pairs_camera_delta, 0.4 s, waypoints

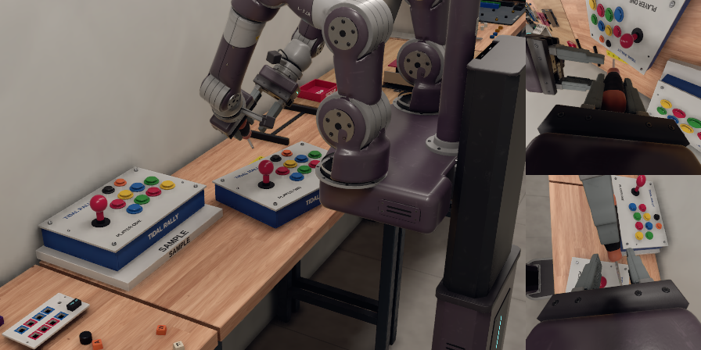R -22 -125 1723, -56 82 -7, -81 -53 26, 46. L -47 -108 1681, 16 25 96, -58 81 -12, 33. Base. Camera 893, -1 -90 -44

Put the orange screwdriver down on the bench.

R: position x=-19 y=+25 z=-1 rotation rx=+0.1 ry=+0.0 rz=+0.3 | L: position x=+0 y=+0 z=+1 rotation rx=+0.1 ry=+0.0 rz=+0.0 grip=-33 | base forward=+0 left=+0 turn_left=+0.0
